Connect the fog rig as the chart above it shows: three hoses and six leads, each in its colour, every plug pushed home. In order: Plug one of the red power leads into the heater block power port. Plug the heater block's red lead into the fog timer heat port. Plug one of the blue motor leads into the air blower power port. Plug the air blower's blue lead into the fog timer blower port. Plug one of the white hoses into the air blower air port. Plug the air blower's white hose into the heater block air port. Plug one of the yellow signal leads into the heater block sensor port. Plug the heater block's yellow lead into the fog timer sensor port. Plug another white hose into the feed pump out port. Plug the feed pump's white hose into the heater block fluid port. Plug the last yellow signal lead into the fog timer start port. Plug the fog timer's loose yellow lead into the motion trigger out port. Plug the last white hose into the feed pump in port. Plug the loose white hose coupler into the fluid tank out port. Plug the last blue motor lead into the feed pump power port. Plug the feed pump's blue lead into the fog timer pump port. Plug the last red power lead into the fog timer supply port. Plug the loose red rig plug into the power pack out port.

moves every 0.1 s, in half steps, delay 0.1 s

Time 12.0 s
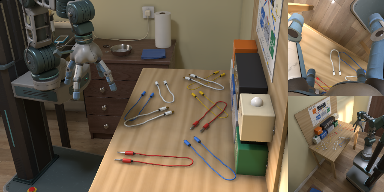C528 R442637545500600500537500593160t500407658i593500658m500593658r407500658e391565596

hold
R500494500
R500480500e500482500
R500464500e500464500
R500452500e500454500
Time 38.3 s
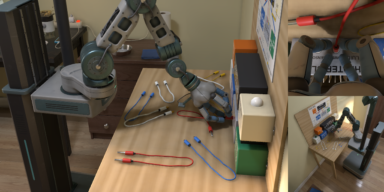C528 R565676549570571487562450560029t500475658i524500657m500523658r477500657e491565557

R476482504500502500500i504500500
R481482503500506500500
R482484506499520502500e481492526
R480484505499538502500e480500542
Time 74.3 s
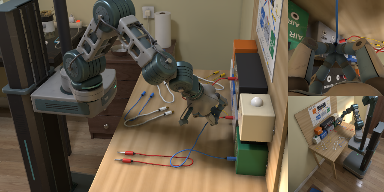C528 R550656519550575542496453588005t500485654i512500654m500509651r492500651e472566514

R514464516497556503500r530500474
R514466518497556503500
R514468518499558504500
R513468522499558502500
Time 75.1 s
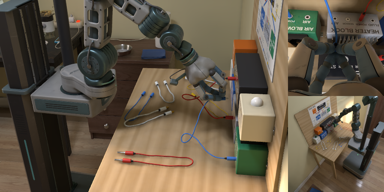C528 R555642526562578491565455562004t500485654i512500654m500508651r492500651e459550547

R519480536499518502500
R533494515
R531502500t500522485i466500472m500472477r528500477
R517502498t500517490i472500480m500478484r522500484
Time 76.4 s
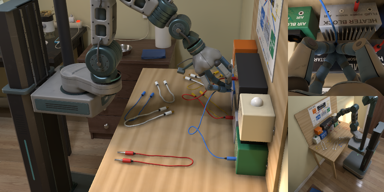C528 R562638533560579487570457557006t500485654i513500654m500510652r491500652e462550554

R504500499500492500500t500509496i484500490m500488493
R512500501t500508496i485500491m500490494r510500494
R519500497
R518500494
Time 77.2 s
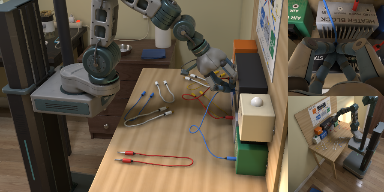C528 R565638532561579493564456564006t500484654i513500654m500510652r491500652e465551551

R513494497496500468500t500520487i468500475m500474479r526500479
R518494496496500470500t500523484i465500470m500470475r529500475
R519490497497500474500t500524483i463500468m500469473r530500473
R515490498
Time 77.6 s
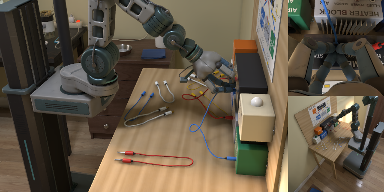C528 R566638532575566491554447565005t500484654i513500654m500509652r492500651e462550550

Rt500524484r530500474
hold
hold
R507496498t500522486i466500472m500473477r527500478
R498500499t500510495i482500488m500488492r512500492
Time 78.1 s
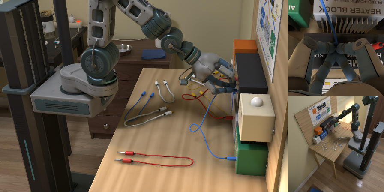C528 R566638532577563491552445565005t500484654i513500654m500509651r492500651e462550550

R494500500t500496502i503500500m500508503r492500503
R491500502t500491504i512500503m500516506r483500506
R487500501t500489504i514500504
R487498503t500487503i517500504m500513504r487500504
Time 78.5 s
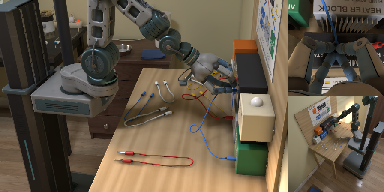C528 R565638532579561491551444565015t500481655i516500654m500515654r485500654e461550550

R482490504t500493500i510500501r492500501
R478484504t500498499i503500500
R478482506m500502500r498500500
R475482508t500501500
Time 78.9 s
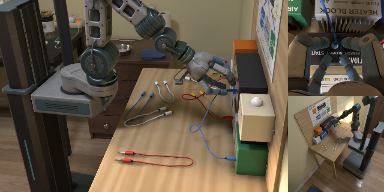C528 R561636533579561491551444565038t500470657i530500658m500527658r472500657e456550551

R459482516500494500500i499500500e437502496
R437478527499488502500t500501500e413504483
R417488540501478504500e402504465
R408502550500470508500e406502456
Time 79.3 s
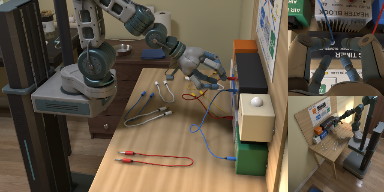C528 R552632536579561494548444567038t500471657i529500658m500528658r471500657e443550550

R405520555500466508500e422498458
R405534560500464508500e442496468
R412550559499462510500e466496481
R416560558499464510500
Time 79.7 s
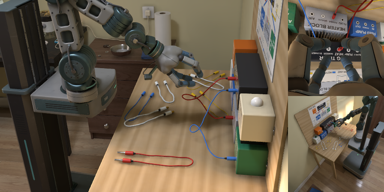C528 R532635548575565511535447577038t500471657i529500658m500528658r471500657e426550542

R423570556500468508500
R430580554500470506500
R439588550500474506500
R449594544499478504500e555530502
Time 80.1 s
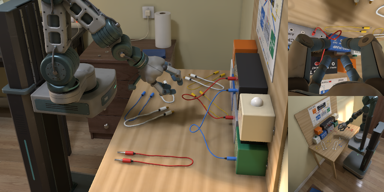C528 R516650560567569527519449584038t500472657i529500658m500528658r471500657e426550541

R465586536499486504500e554538506
R480572528e549540509
R496550515e538530506
R500528506e520520503
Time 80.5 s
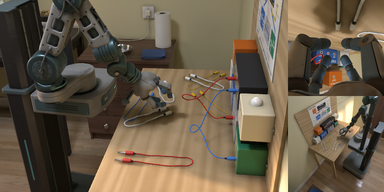C528 R508668568562571533511450586038t500472657i529500658m500528658r471500657e438558542

R499512502
hold
hold
hold
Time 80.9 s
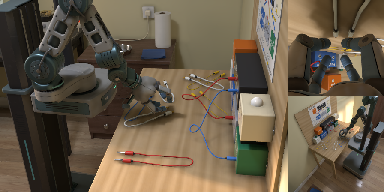C528 R508672569562571533511450586038t500472657i529500658m500528658r471500657e440560542

R508506502t500502500i496500499m500495499r503500499
R515514506t500510496i484500493m500484493r515500494
R522526510497500503500t500504499i493500498m500493498r507500498
R524534513497500505500t500510496i484500493m500484493r516500493
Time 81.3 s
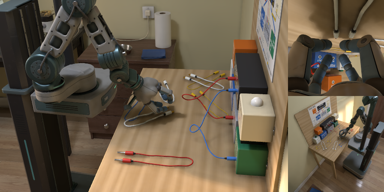C528 R510674570562571533511450586023t500477655i520500654m500519655r479500655e443561542

R516532509t500496502i507500503m500508503r494500503
R507524504i509500504
R502518501
R500518500t500498501m500505502r495500502
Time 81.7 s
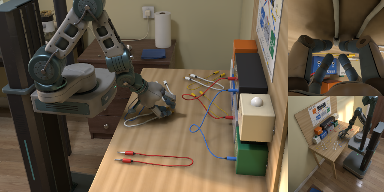C528 R513680572560573532512452587029t500475657i523500656m500523656r477500656e450565544

R500516500
R500512500t500504501i496500501m500497501r504500501
R498510499i496500501
R500510500t500503501i497500501m500495500r505500500
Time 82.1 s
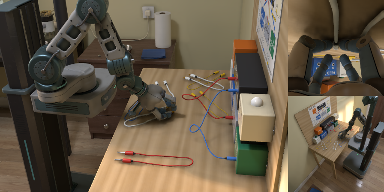C528 R513682572561573532512452587027t500478657i522500657m500524658r476500658e453567544

Rt500498501i503500501m500494500r505500500
R500510500t500505498i492500497m500491496r509500496
Rt500516491i475500485m500476485r525500485
R500510500t500526484i462500473m500465473r536500473
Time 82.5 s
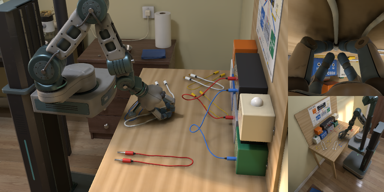C528 R513683572561573532512452587016t500480657i519500657m500516656r485500656e453568544

Rt500527483i461500471m500469476r531500475
Rt500527483i460500470m500471477r529500476
hold
hold
R500496500
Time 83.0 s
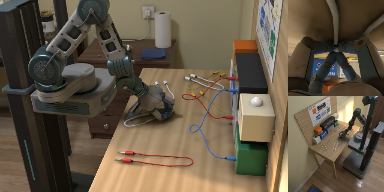C528 R513683572561573532512452587008t500482655i517500655m500509651r492500651e454568544

R500484500
R500476500t500525485i463500473m500474480r526500479
R497472497499500502500t500520489i470500480m500480486r520500486
R489462489495502509500t500514493i477500487m500487492r513500492
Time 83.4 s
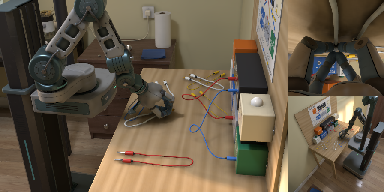C528 R513680572560573532512452587008t500482655i517500656m500509651r492500651e451566544

R480446476491508518500t500511495i482500490m500492495r508500495
R470436459486516529500t500513493i479500488m500489493r511500493
R465432439484524537500t500517491i474500485m500484490r515500490
R465438422486530538500t500520489i470500481m500480487r519500486
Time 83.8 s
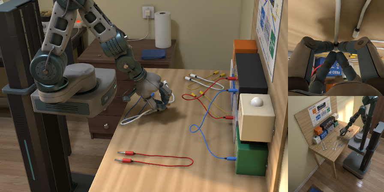C528 R507668565550584522526461588010t500481656i518500656m500510652r491500652e437556545

R472450410489534532500t500522487i467500477m500477483r523500483
R485466401494536523500t500525485i463500473m500474480r526500479
R501478397497536512500t500527482i460500468m500471475r529500475e485502494
R517490397499534496500i460500469m500471476
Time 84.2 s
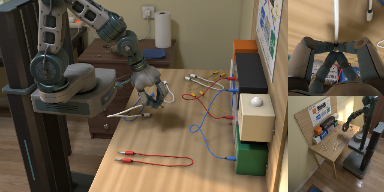C528 R502659545536593506554474580008t500482656i517500656m500509652r492500651e424552543

R531502401500532484500t500524485i463500472m500473479r526500479
R550512406500528477500t500525484i462500471m500473478r527500478
R560520415497524472500t500526483i460500469m500471476r528500476
R570524425496520470500
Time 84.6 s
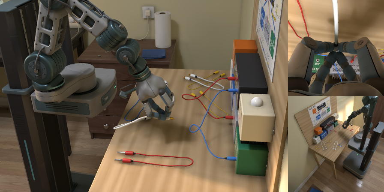C528 R511660524547588498566466567008t500482655i517500656m500509651r492500651e427554540

R578528434497516472500
R586532442496512476500
R590534450495508480500e572546470
R594534459496504482500
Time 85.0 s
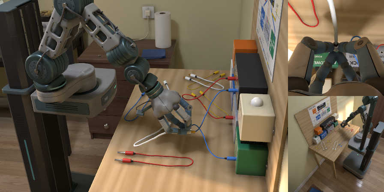C528 R528666510561578490566456561008t500482655i517500656m500509651r493500651e440560532

R594534465497502487500
R586530473498502491500
R575526483
R555518490
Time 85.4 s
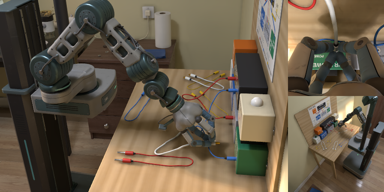C528 R546673503567573488564452560008t500482655i517500656m500509651r493500651e456570526

R539512494
R526506497
R517504498t500522486i466500475m500476482r523500482
R510502501t500517491i473500483m500483489r516500489
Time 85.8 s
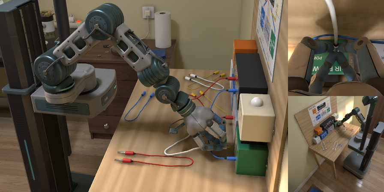C528 R554675501567573488563451560008t500482655i517500656m500509651r492500651e463575524

Rt500512494i480500489m500491494r509500494
Rt500511495i481500490m500491495r508500495
hold
hold
R502500499
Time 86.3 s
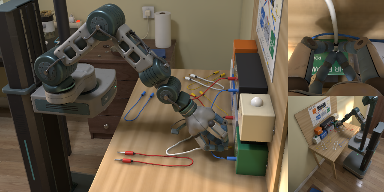C528 R555676501567573488563451560010t500481656i518500656m500510652r491500652e464575524

R504500499
R515500498
R522500496
R520500495
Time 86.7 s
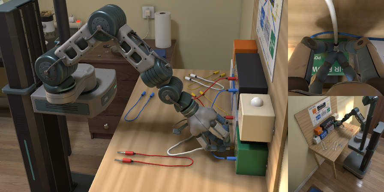C528 R557676501567573488563451560010t500481656i518500656m500510652r491500652e465576524

R511498497
R511496497t500515492i477500486m500487492r513500492
R518498496t500518490i473500483m500483489r517500489
R519498497499500498500t500520488i469500479m500479485r520500485
